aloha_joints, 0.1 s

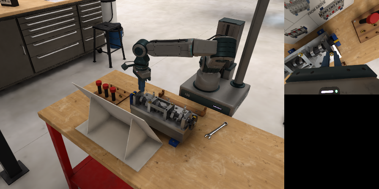R joints -33 55 -90 107 57 81 133, 487 -182 170, 0 0 -100, -41 -91 0, 12. Torso joints 503. Base. Camera 1190 403 783, -63 -52 -58, -64 77 0
[-0.579, 0.967, -1.578, 1.863, 0.987, 1.408, 2.323, 0.11, 0.503, 0.000, 0.000, 0.000]

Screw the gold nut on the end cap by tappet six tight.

[-0.582, 1.033, -1.637, 1.859, 1.034, 1.471, 2.719, 0.00, 0.503, 0.000, 0.000, 0.000]
